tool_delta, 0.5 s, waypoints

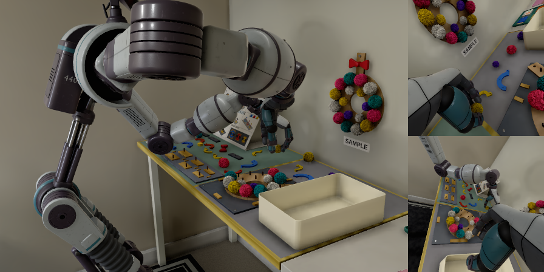R 181 361 1090, -1 100 0, 6 0 100, 49, tips 21 23 153, 33 93 154, 9 93 154. L 282 524 1520, 0 100 1, -100 0 5, 20, tips 22 -38 153, 33 -78 154, 9 -79 154. Base. Camera 620, -1 29 96, 100 5 0

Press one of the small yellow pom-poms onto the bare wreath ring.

R500500500500500500499t501500500i500499500m500499500 L618534499500500500485t501492498i500505499m500505499 B500500500
